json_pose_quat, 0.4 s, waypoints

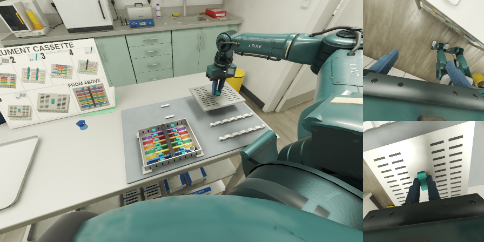R 454 -499 86, 1 1 -100, 29 96 1, 17. L 289 404 329, 0 0 -100, 0 -100 0, 110. Base. Head -35 46. Camera 95 -47 464, 57 -40 -72, -58 -81 0
{"right": {"position": [0.454, -0.499, 0.086], "rotation": [0.002, 0.146, 0.989, 0.003], "gripper": 0.017}, "left": {"position": [0.289, 0.404, 0.329], "rotation": [0.000, -1.000, 0.000, 0.000], "gripper": 0.110}, "base": [0.000, 0.000, 0.000], "head": [-0.619, 0.801]}

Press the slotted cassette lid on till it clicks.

{"right": {"position": [0.415, -0.342, 0.095], "rotation": [0.000, 0.145, 0.989, 0.003], "gripper": 0.000}, "left": {"position": [0.288, 0.404, 0.329]}, "head": [-0.618, 0.801]}
